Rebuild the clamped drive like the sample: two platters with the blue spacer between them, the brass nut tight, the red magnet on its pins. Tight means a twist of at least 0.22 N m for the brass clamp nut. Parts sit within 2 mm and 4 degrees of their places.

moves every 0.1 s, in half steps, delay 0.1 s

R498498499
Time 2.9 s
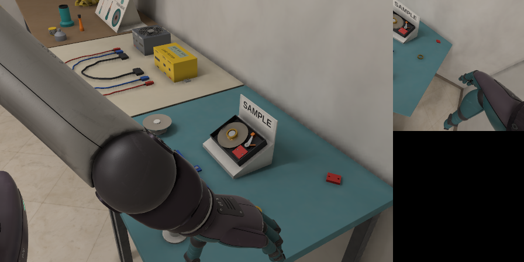C535 R511603325500600500592500539096t515488623i521606624m504606625r487607622l472604602e420506345

B504502500
B515509500
B530517500
B543524500
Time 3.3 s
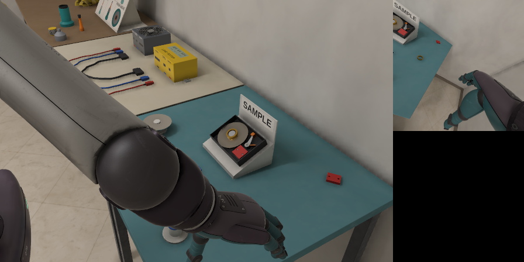C535 R513603328500600501592500539096t515488623i521606624m504606625r487607622l472604602e421506347

B548526501
B547526501
B538521500
B525514500
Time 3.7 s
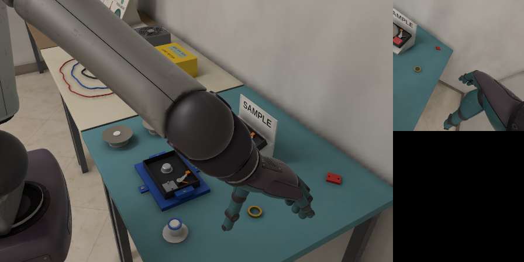C535 R528603346500600500592500539096t515488623i521606624m504606625r487607622l472604602e434506363

B510505500
R495498492
hold
hold
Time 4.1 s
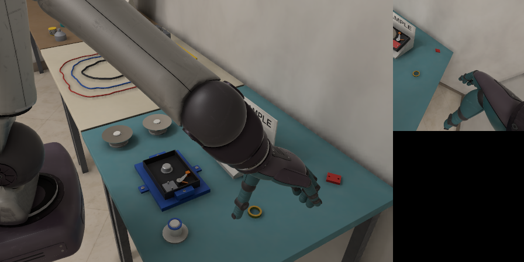C535 R530603349500600500592500539096t515488623i521606624m504606625r487607622l472604602e439506369

hold
hold
hold
hold
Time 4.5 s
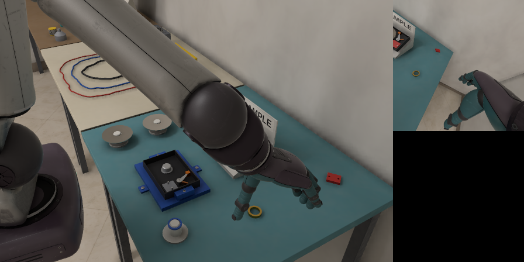C535 R530603350500600500592500539096t515488623i521606624m504606625r487607622l472604602e439506369

hold
Rr500498500
Ri501500500m501500500r500475500l501490505
Ri502500500m502500500r501445484l504460505
Rr502441459l507438484
Ri502500500r502462446l506448457
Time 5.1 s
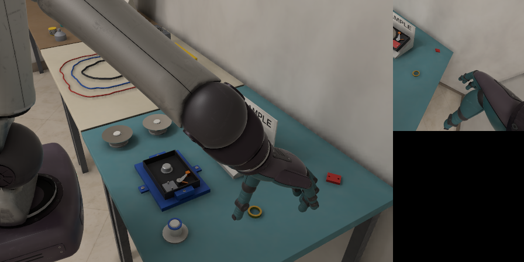C535 R530603350500600500592500539096t515488623i522605624m505606625r488579620l473590608e439506369

Rr502487462l503475456
Rl500497475
Rr500500496l500500493
R497502503r500500498l501500498
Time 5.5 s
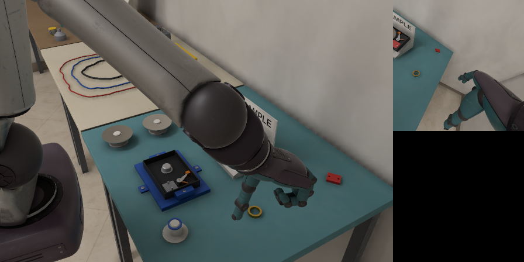C535 R530603350500600500592500539096t515488623i524605624m506606625r490540568l478538564e439506369

R490512516l501500498
R481528536500502500500
R467550567501504498500l500500498
R453572596501506498500
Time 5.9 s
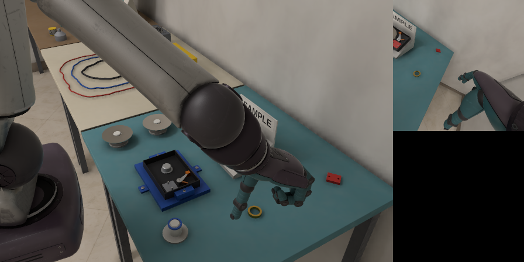C535 R530604351500600500592500539096t515488623i524605624m506606625r490540566l479538562e439506369

R442586619501508498500
R435588625501510498500l500501499
R439576610500512500500
R446560591500510500500
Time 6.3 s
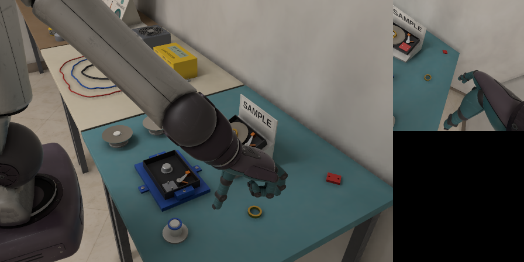C535 R522617368501600501594499535096t515488623i524605624m506606625r490540566l479539560e435505370

R454548575500510500500
R458542568500510500500
R460538564500512500500
R459534562500512500500
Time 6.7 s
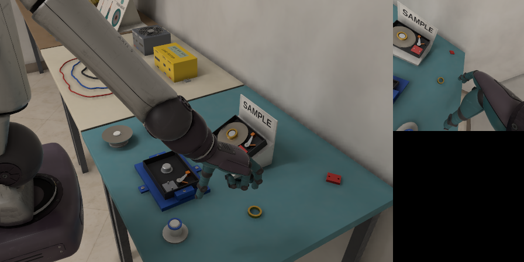C535 R515625381501600500595499530096t515488623i524605624m506606625r490540566l479539560e434505371

R459530560500514500500
R460528558500514500500
R462526558500514500500
R460524562501516498500
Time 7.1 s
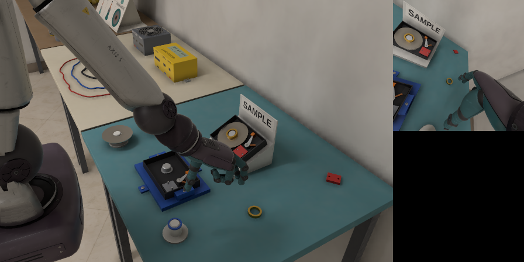C535 R509631391501600500597499523096t515488623i524605624m506606625r490540566l479539560e434506379

R457522565501520498500
R455520566501522498500
R451518570501522498500
R444520578501528498500
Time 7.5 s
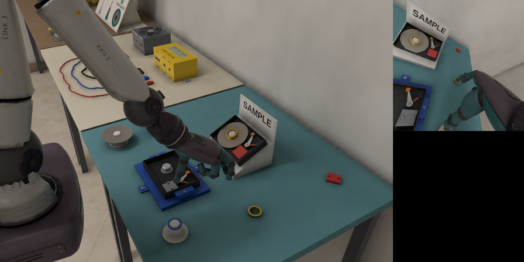C535 R503635401501600500599499514096t515488623i524605624m506606625r490540566l479539560e428509395

R434520587501534498500
R425520601501542498500
R412520615501552498500e318602591
R399518627501564498500e310618572
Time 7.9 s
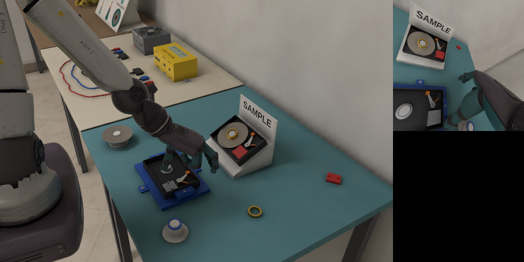C535 R494638413502600499600498497096t515488623i524605624m506606625r490540566l479539560e410518412

R388516634501576498500e321626552
R379512635501584498500e350626539
R374512631501592498500e392618535
R371510628500598500500e433606539
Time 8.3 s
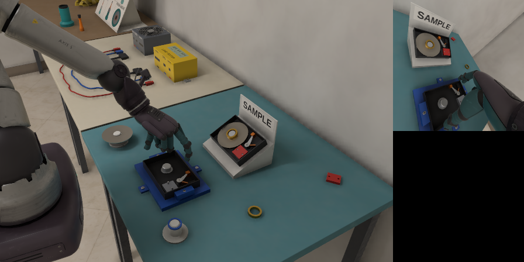C535 R478641433503600499592497460096t515488623i524605624m506606625r490540566l479539560e382536423

R373506620500604500500
R375504614499608502500
R381502606499608502500
R388502598499606504500
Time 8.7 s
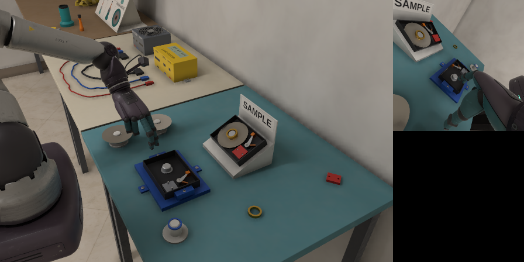C535 R459642453504600498558496419096t515488623i524605624m506606625r490540566l479539560e373552429

R398502587499598504500
R415506571499586504500
R441516551499562504500
R466522530499538504500
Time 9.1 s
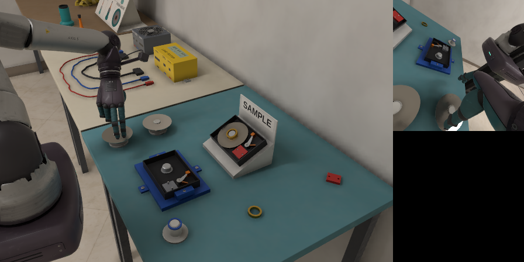C535 R442643467502600496509496400096t515488623i524605624m506606625r490540566l479539560e379560436

R484518514501520503500
hold
hold
hold
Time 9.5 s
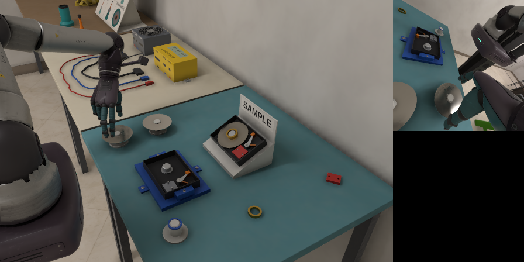C535 R437646471500600495492495400096t515488623i524605624m506606625r490540566l479539560e383563439

hold
hold
hold
R501498496
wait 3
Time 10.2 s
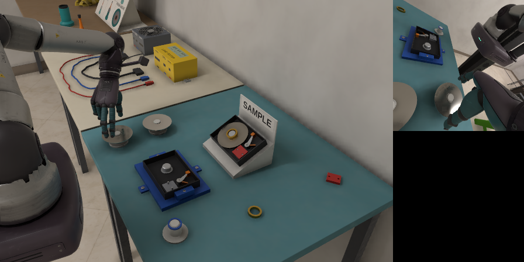C535 R437646471500600496491496400096t515488623i524605624m506606625r490540566l479539560e383563439

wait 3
R501510496e500516506
R505524493
R505538493
R502546494
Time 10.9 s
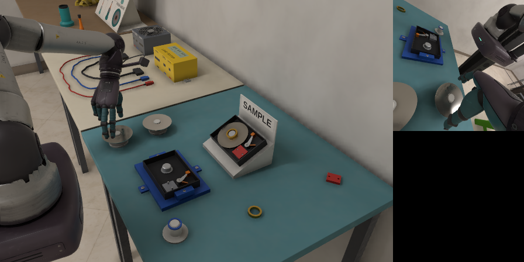C535 R437647470500600496492496400096t515488623i524605624m506606625r490540566l479539560e383564440

R501542496
R501534498
R501520498500500500500
hold
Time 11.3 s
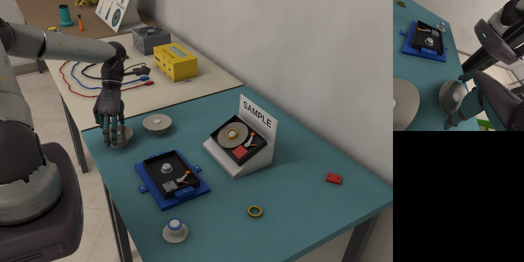C535 R438654470500600496492496400096t515488623i524605624m506606625r490540566l479539560e383567441

hold
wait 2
Rt500505501i500494501m500495500
hold
R499498497m500495500
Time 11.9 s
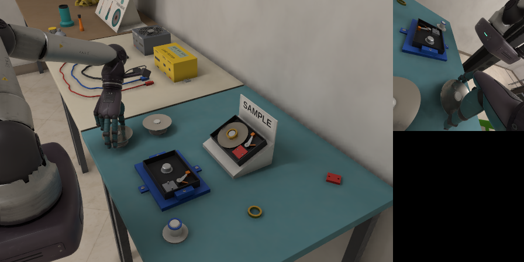C535 R438655470500600496492496400096t515489623i524604625m506605625r490540566l479539560e383568441

Rt500504501m500499500
Rt500506501i500498500m500499500r500500498l500500498
Rr500500497
Rt500505501i500496501m500499500r500500497l501500497
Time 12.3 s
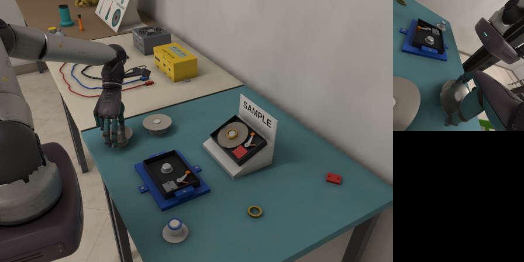C535 R438655470500600496492496400092t515494624i524600625m506601625r490540566l479539559e383568441

Rm500498500r500500497
Rt500503501r500501498l500501498
Rm500499500
Ri499496501
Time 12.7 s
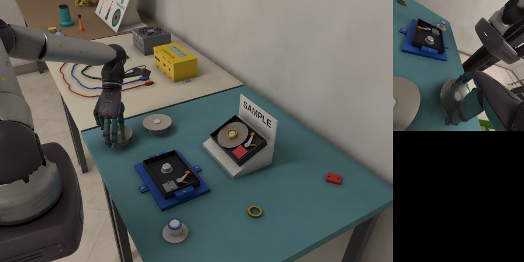C535 R438655470500600496492496400091t515494624i524600625m506600625r490540562l479540556e383568441

R501496498t501505501
R501494498
R501490498r500500499
R501486498l501500499
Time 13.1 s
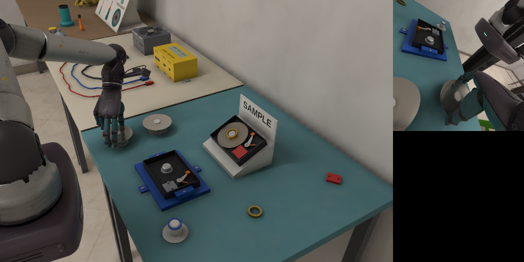C535 R438655470500600496492496400091t515494625i524600625m506600625r490541561l478540556e383568441

R501488498t500505501
hold
hold
hold
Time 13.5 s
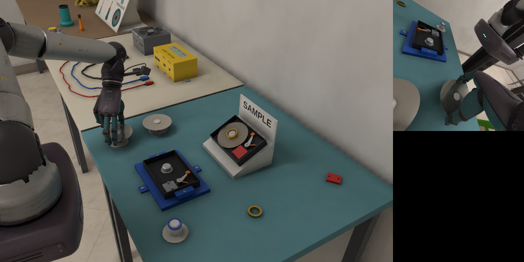C535 R438653470500600496492496400091t515494625i524600625m506600625r490541561l479540555e383567441

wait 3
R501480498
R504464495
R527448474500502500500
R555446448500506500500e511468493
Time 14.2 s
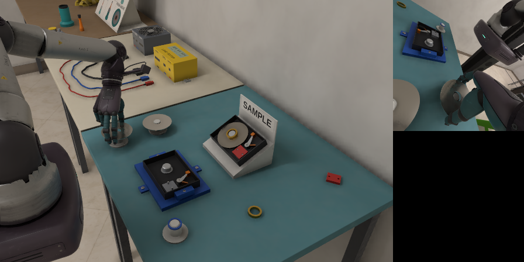C535 R438651470500600496492496400091t515494625i524600625m506600625r490541561l479540555e383566440

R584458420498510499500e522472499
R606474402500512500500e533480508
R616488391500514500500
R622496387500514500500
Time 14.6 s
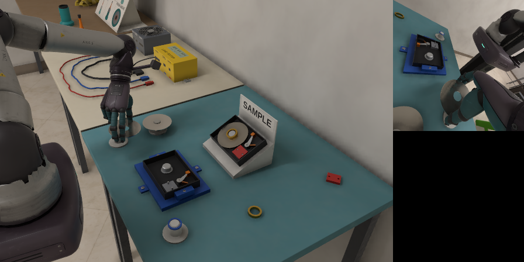C535 R449645461500600496488496401090t515495625i524600625m506600625r490541561l479540555e386561440

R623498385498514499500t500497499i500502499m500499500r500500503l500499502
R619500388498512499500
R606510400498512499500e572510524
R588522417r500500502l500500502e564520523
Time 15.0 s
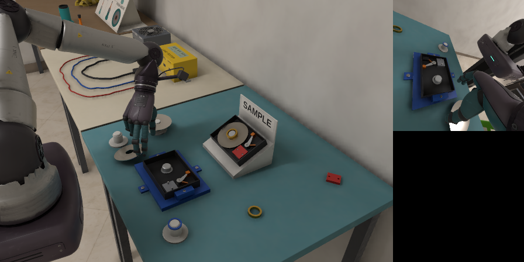C535 R467644444499600496480495402087t515496625i523598625m506599625r490541563l479539556e396559443

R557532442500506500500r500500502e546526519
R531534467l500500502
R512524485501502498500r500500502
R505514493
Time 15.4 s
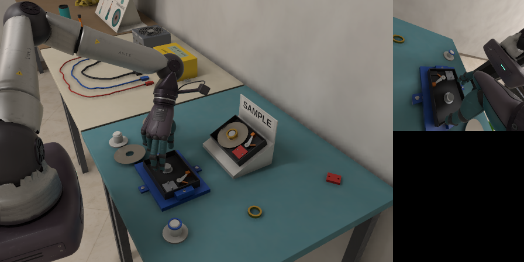C535 R479648433498600495477495403089t515495624i523599625m506599625r490541565l479539558e404562446

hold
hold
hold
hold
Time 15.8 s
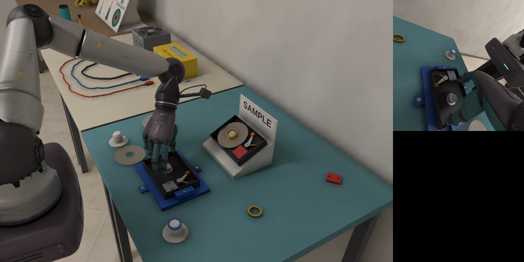C535 R479650433499600495476495403089t515495624i523599625m506599625r490541566l478539559e405563447

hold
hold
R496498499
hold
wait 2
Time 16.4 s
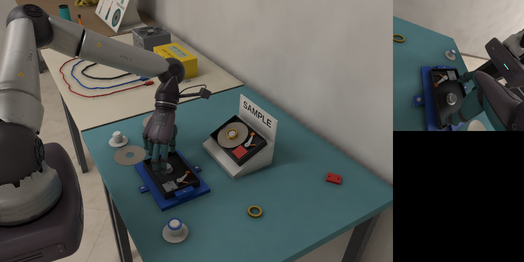C535 R479650433499600495476495403089t515495624i523599625m506599625r490541566l478539559e405563446

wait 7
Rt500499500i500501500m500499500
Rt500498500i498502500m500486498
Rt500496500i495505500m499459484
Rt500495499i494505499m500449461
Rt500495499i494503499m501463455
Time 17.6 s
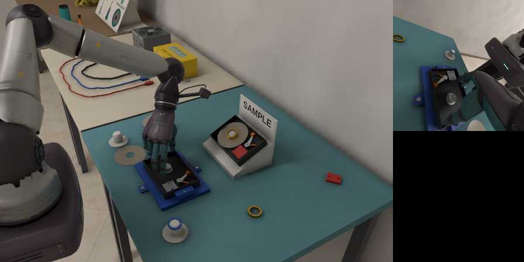C535 R479650433499600495476495403084t515493624i521602625m505581622r490541566l478539559e405563446

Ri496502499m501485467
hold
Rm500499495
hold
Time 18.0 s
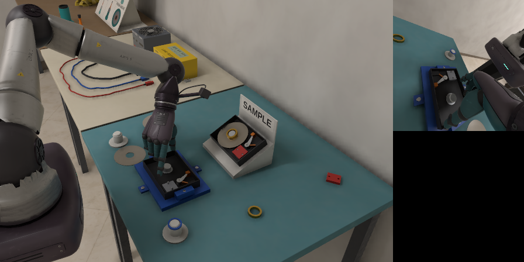C535 R479650433499600495476495403072t515488623i515606624m506544576r490541566l478539559e405563446

Rt500506501i500494501
R489492500t500516501i500483500
R476482506t500516499i500483497
R441480521502500501500t500513495i500486491
R406486536504500499500t500511488i501487484
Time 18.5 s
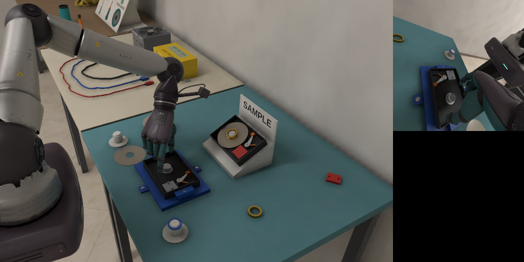C535 R478649433499600495476495403050t515501624i515590624m506544575r490541566l478539559e404562446

R373494550506500500500t501511485
R356498556507500498500t499504491i500497493
R366512551t500503495e407494462
R389528543504500499500t499502499i500499500m500500499r500500499
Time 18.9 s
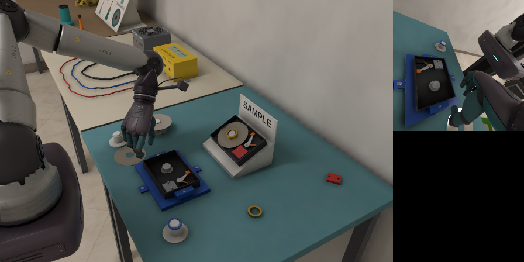C535 R462648440500600498476498403031t516515610i516577608m506544575r490541566l478539559e391558441

R427540527t500501498i500499499m500500499r499500500
R458542515t500502500i501497499
R482532504t500500499i500500499m500500501
Rt500502500i500497499m500499500
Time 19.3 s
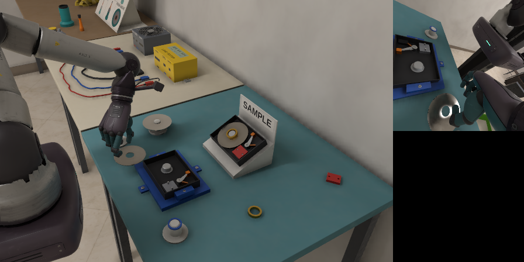C535 R448653446500600499476500403029t515516608i516577608m506544574r490540566l478539559e382560438

Rt501501498i500501500m500500501
R501502498
hold
hold
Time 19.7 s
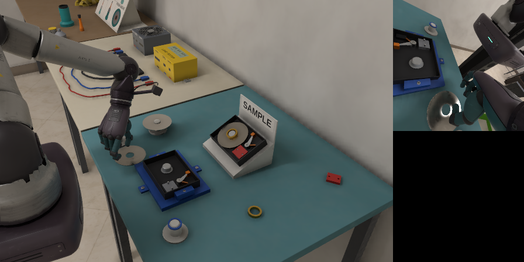C535 R447655446500600500476500403028t516517607i516577607m506544575r490540566l478539559e382561438

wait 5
R500512500
R500526500
R500536500
R503538499
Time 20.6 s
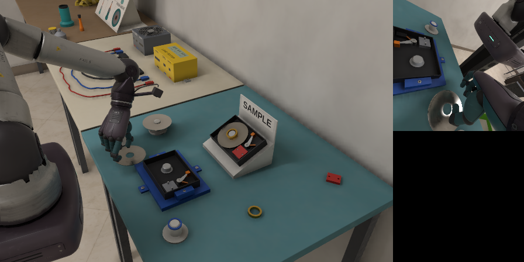C535 R447657446500600500476500403028t516517607i516577607m506544575r490540566l478539559e383562439

R501534498
R501528498
R501524498
R501520498
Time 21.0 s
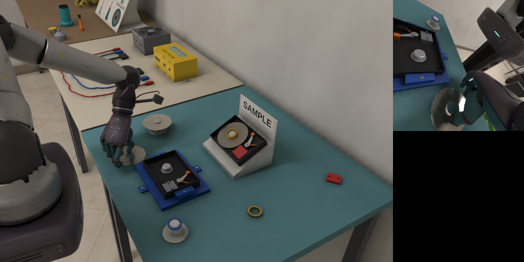C535 R447663446500600500476500403028t516517607i516577607m506544575r490540566l478539559e383565440

R501514498
hold
hold
Rt500505500i500495500
hold
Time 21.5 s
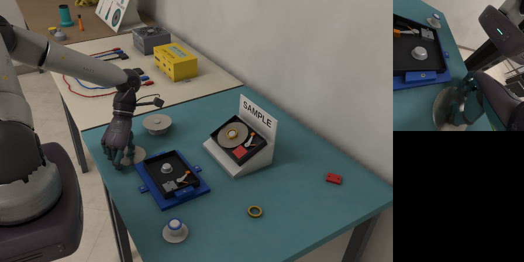C535 R447665446500600500476500403028t516517606i516577607m506544575r490540566l478539559e384566441

hold
Ri500496501
Ri500496501
Rt500501500i500495501
Rt500496500i501495500
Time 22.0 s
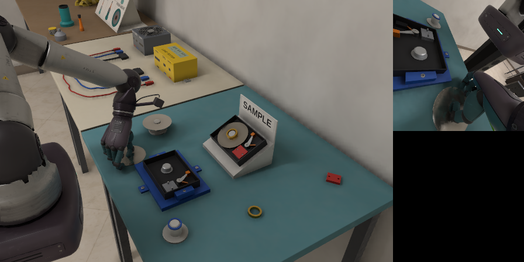C535 R447665446500600500476500403020t516522606i517571607m506544575r490540566l478539559e384566441

Rt500496500i501495500
Ri501495500
Ri500495500
Ri500496500
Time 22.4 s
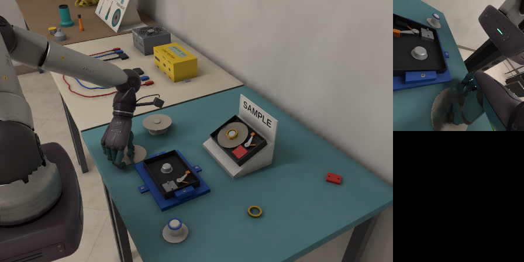C535 R447665446500600500476500403021t516519606i518565607m506544575r490540566l478539559e384567441

Rt500503500i500499500m500500499r500500499
Rt500505499i500498499m500500497r500500497l501500498
hold
Ri501496499m500500497r500500497l501500497
Rm500500497r500500497
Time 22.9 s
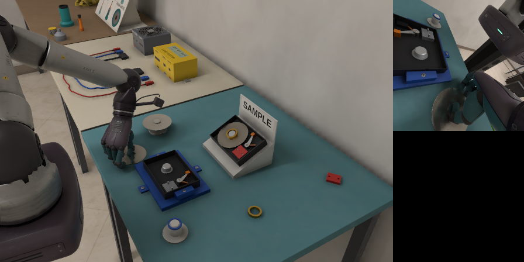C535 R447665447500600500476500403019t517521607i517566608m506544572r490540564l479539557e384566441

Ri501495498m500500497l500500498
R499496496m500500497r500500497l500500498
R499488496
R499482497m500500497r500501497l501501498e493496495
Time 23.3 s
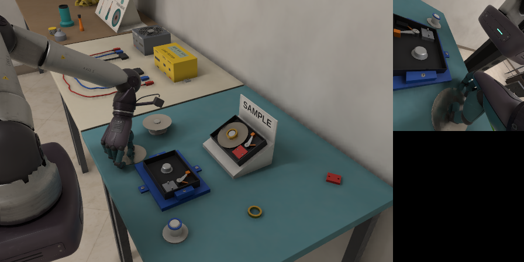C535 R447665446500600500476500403019t517521607i518566608m506544568r490540560l479539555e384566441

R499476497t499501499i500496499
R501472498m500500499r500502499l500501500
R501466498m500500501r500501501
R501460498l500500501
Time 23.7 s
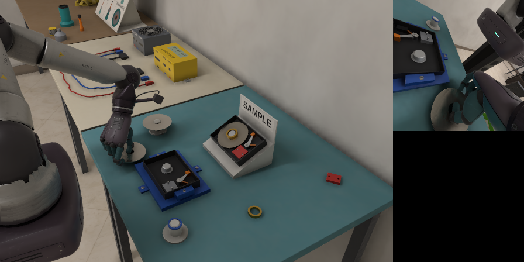C535 R447661446500600500476500403019t517521607i517566608m506544566r490541559l479541553e383565440

R499456497
R499456497
R499462497
hold
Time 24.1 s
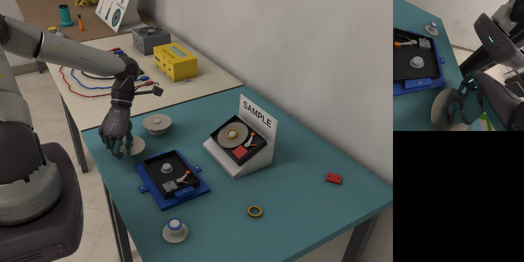C535 R447655446500600500476500403019t516521607i517566608m506544567r490542560l478541554e383561439

R501486498
R501494498
hold
hold
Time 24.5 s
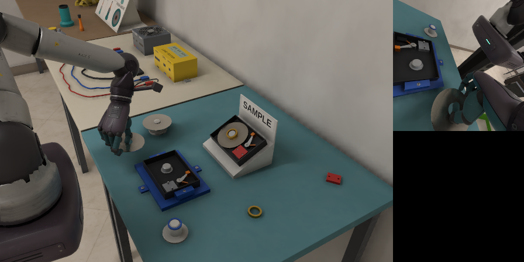C535 R447652446500600500476500403019t516521607i517566608m506544567r490542560l478541554e382559438

hold
R501484498
R504468495
R526454482498500499500
R552450463496500501500e522484504
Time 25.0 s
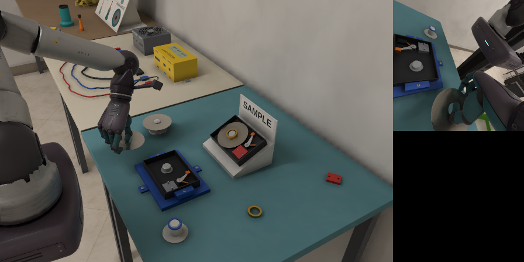C535 R447650446500600500476500403019t516521607i517566608m506544567r490542560l478541554e382558437

R583462441491498501500e544496518
R606478426490498503500e561510531
R619490418489498502500
R620498416489498502500
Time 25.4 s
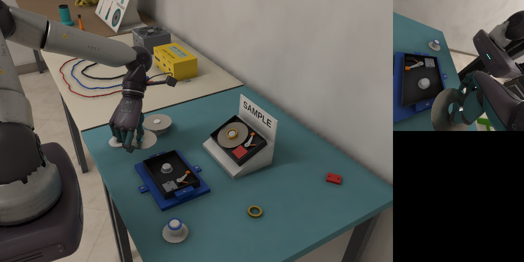C535 R460645438499600496477496403019t516521607i517566608m506544567r490542560l478541554e388556439

R602514429489498502500
R578532443
R546540466
R524538481
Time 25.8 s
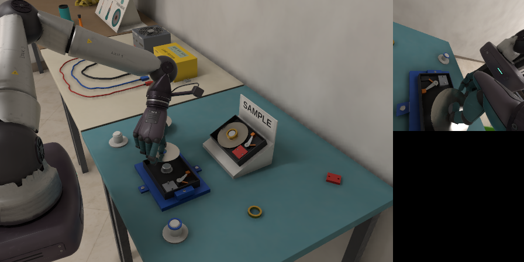C535 R475647427498600490478490403019t516521607i517566608m506544567r490542560l478541554e400560444

R508526490498500499500
hold
hold
hold
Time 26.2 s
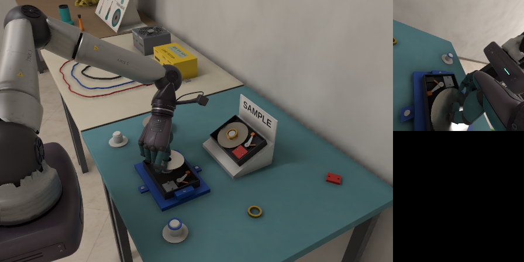C535 R477651426498599489478489403019t516521607i517566608m506544567r490542560l478541554e403563446

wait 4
R497504497497498490500
R494510494493498485500
R494516494493498485500
R496518494
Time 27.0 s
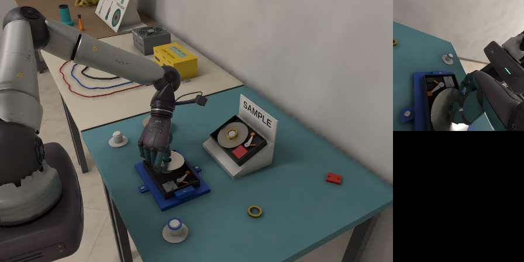C535 R477652425501599488478488403019t516521607i517566608m506544567r490542560l478541554e402565446

R499516496498500495500
R499514497
R499510497
R499508497
